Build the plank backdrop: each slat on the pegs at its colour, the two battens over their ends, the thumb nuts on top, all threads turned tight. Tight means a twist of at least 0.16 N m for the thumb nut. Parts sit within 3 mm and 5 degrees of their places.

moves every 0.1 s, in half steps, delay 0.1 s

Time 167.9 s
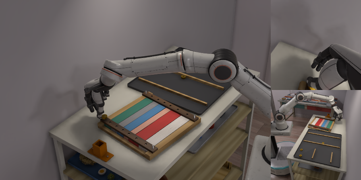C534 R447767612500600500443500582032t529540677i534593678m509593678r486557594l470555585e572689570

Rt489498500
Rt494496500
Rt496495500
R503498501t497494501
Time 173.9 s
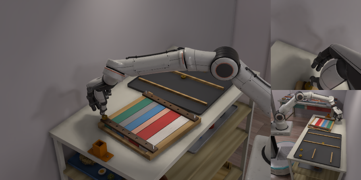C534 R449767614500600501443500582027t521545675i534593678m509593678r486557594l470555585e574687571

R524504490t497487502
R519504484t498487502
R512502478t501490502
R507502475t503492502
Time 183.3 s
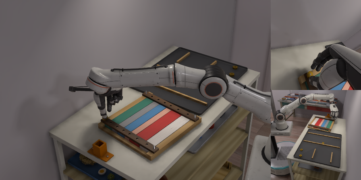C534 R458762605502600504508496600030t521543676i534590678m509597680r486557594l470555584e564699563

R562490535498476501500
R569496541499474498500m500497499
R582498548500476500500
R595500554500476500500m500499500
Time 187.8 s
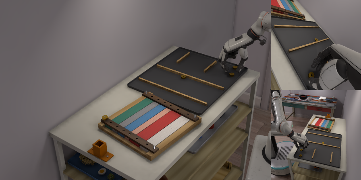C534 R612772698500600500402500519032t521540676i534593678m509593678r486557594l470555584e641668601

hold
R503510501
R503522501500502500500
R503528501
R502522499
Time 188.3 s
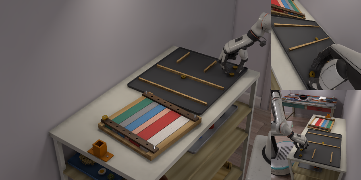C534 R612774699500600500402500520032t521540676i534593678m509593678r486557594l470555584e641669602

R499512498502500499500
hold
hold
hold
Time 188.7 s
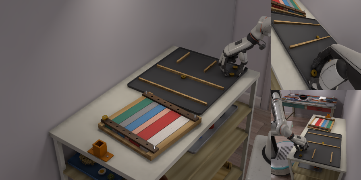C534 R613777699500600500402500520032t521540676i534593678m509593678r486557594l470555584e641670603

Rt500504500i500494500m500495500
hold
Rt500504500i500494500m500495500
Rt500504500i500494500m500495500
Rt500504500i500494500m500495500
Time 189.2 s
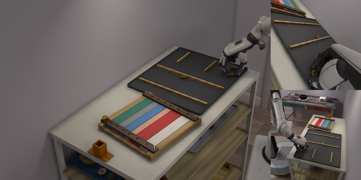C534 R613777699500600500402500520023t521544676i534587678m509588678r486557594l470555584e641670603

Rt500501500i500494500m500495500
Rt500503499i499498499m500498499
Rt501510497i499497498m500497498r500500497l500501497
Rt502516496i498495498m500495497r500500496l501501496
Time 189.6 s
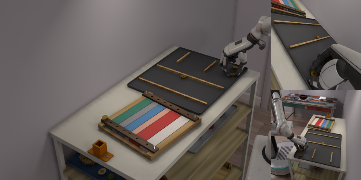C534 R613777699500600500402500520018t521544677i534582679m509584679r486557594l470555584e641670603

Rt502515496i499494498m500494497r500500496
Rt501515496i499492498m499493497r500500496l501501496
Rt501514496m499492497r500500496
Rr499500496l501501497
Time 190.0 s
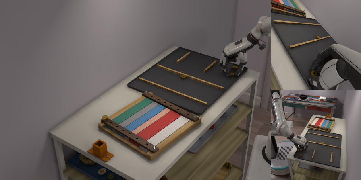C534 R613777699500600500402500520016t521547676i534583678m509585678r486557589l470556580e641670603

Rr499501496l500501497
hold
Rr500501496l500501497
R501486497
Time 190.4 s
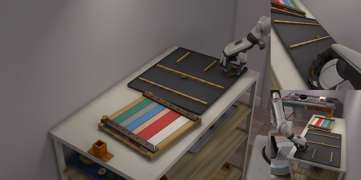C534 R613777699500600500402500520015t521547676i534582678m508584678r486558584l470558576e641670603

R501464497m500493497r500501497l500501497
R494442490
R484430476t503514496r500502499
R473438461500494500500
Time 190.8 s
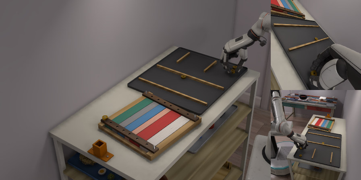C534 R612771698500600500402500520015t521547676i534582678m509584678r486559580l469559572e641668600

R464460448500486500500r499502499
R452482435497480499500
R443492424497476499500
R437498414498472501500
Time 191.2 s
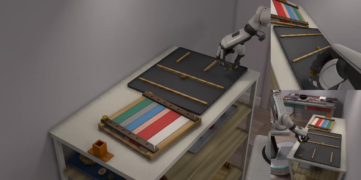C534 R605761688501600501401501511015t521546676i534582678m509584678r486561580l469559572e638664590

R435500410498474501500
R434500408498476501500
R435498410498476501500
R438500411496474502500
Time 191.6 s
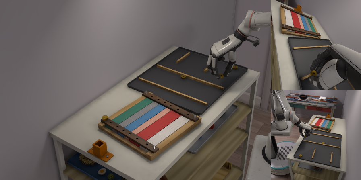C534 R590761669501600501400501492015t521547676i534582678m509584678r485561580l469559572e636660579

R438500411496476502500
R435500410498476501500
R435500410498476501500
R435500410497474503500
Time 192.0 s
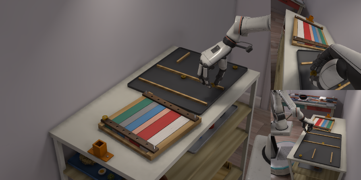C534 R577761649501600501404502473015t521547676i534582678m509584678r485561580l469559572e635658570

R435500410497476503500
R435500410496476502500
R435500410498476501500
R435500410498476501500
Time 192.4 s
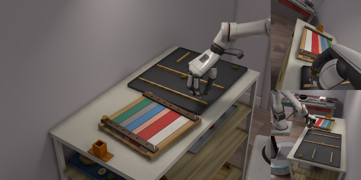C534 R562761629501600501410501456015t521547676i534582678m509584678r485561580l469559572e636658564

R435498410497476503500
R436498412497476503500
R433498411497476503500
R433498411497476503500
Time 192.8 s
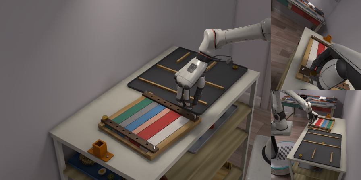C534 R548761610502600501420502440015t521547676i534582678m509584678r485561580l469559572e636658562

R435500410497476503500
R435500410496476502500
R436498412496476502500
R436498412497476503500
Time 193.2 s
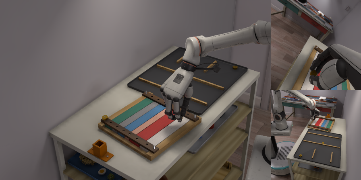C534 R533761590502600501433502426015t521547676i534582678m509584678r485561580l469559572e631658564

R436500412497476503500
R438500417497474503500
R446500425497472503500
R458500444497476503500
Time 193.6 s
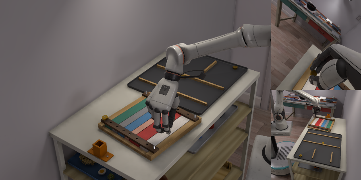C534 R520761570501600501448501414015t521547676i534582678m509584678r485561579l469559572e622660565

R471500460498484501500
R476500469498490501500
R476502469
R478506468
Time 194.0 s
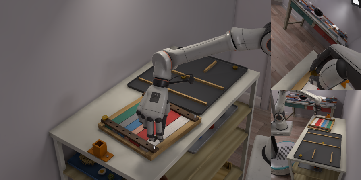C534 R512761560501600501461501408015t521547676i534582678m509584678r485561579l469559572e613662566

R483510474
R489510483
R495504493
hold
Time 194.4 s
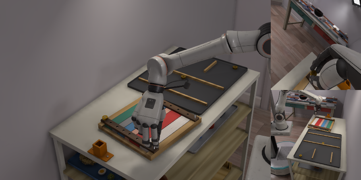C534 R508764554501600500461501408015t521547676i534582678m509584678r485561579l469559572e610663565

hold
hold
Ri498492497m500494498
R503498503
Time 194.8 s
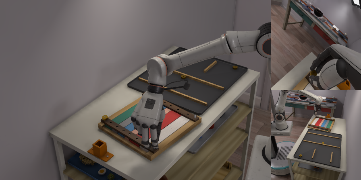C534 R507764554501600500461500408015t521547676i534582678m509584678r485561579l469559572e610663565

R506498504
hold
hold
hold
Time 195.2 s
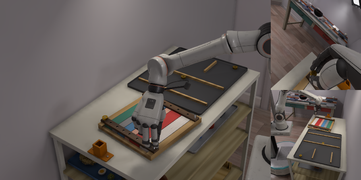C534 R508764555501600500461500408015t521546676i534582678m509584678r485561579l469559572e610663565

R498500501
R496504500
R498506501
R500508500
R503508501
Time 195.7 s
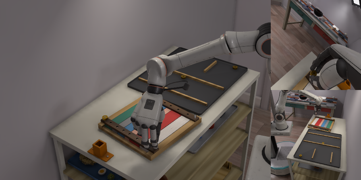C534 R507765555501600500461500408015t521546676i534582678m509584678r485561579l469559572e609663565

R503510501
R501512502
R501514502
R503516503
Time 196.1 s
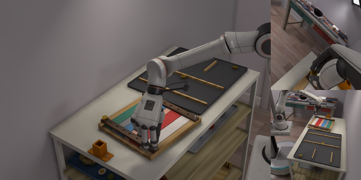C534 R507766554501600500461500408015t522547676i534582678m509585678r485561579l469559572e609663565

R503516503
hold
hold
hold
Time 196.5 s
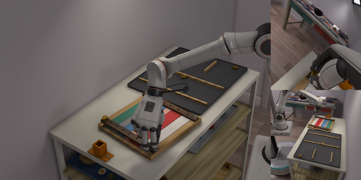C534 R507768555501600500461501408015t523547676i534582678m509585678r485561579l469559572e608663566

hold
R500500500t500511497i498495498m500495498
Rt500504499i499498499m500498499
Rt500499500i500501500m500501500
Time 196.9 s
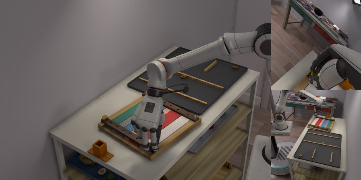C534 R507768555501600500461500408015t523547676i534582678m509585678r485561579l469559572e608663566

Rt500499500i500501500m500502500
Rt500499500i500502500m500502500
Rt500499500i500502500m500503500
Rt500495500i500508500m500506500r500499502l500499502
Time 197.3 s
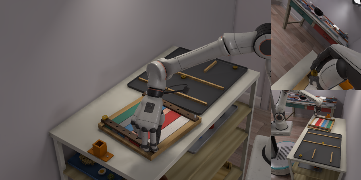C534 R507768555501600500461500408020t523544677i534584678m509586678r485561579l469559572e608664566

Rt499493500i500509500m500506500r501496504
Rt499495500r500498508l501497507
Rt499500500r500499506l501499504
Rr500500504l501498508
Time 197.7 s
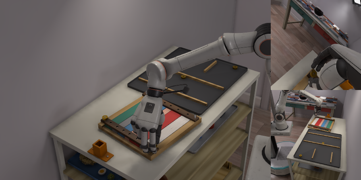C534 R507768555501600500461500408034t522538677i534593678m509593678r486557584l469557575e608664566

Rr500500503
R503496501r500500503l501499505
R504490498r500500503
R503486497499502503500r500500503
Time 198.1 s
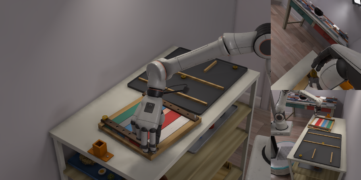C534 R507768555501600500461500408033t522539677i534593678m509593678r486558590l469555583e608663566

R503488490r500500503
R504494488
R505498485
R507500484t500501500
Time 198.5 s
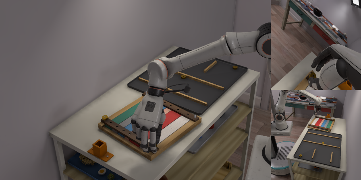C534 R507766553500600500460500408033t521539677i534593678m509593678r486557593l470555584e610663565

R508502482
R506504478t501505499
R501504476
R495504476t500508499
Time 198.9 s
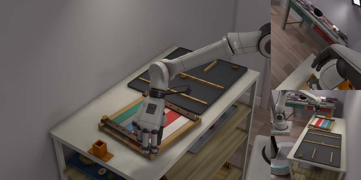C534 R508766549500600500460500408037t522535677i534593678m509593678r486557594l470555584e611662564

R487502484t498508499
R479502491
R476500499t494504499
R478500505t494502499
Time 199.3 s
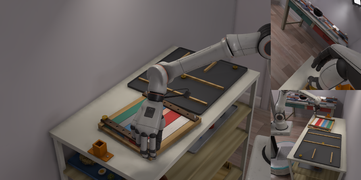C534 R506767545500600500460500409030t525542677i534593678m509593678r486557594l470555584e609663563

R483500511t495500500
R486498519
R492498523t496496500
R498498527t494493501
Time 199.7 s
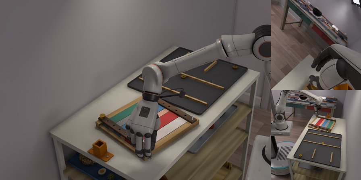C534 R502767546500600500460500408025t523547676i534593678m509593678r486557594l470555584e605664564

R508498525t496492501
R514500523t496492501
R519500514t497493501
R524500505t500498501
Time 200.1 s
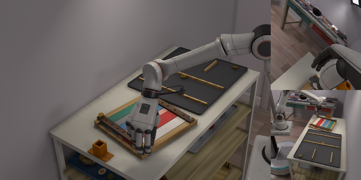C534 R503767552500600499460499408033t518539676i534593678m509593678r486557594l470555584e607664565

R523498499t503501500
R521498494t503503500
R518498486
R511498480t501501500
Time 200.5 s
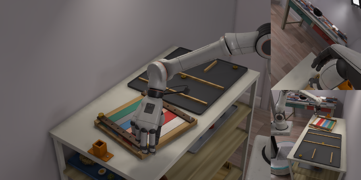C534 R507767551499600500460499408033t520539677i534593678m509593678r486557594l470555584e610663565

R502498480
R496498480
R491498482
R487498488
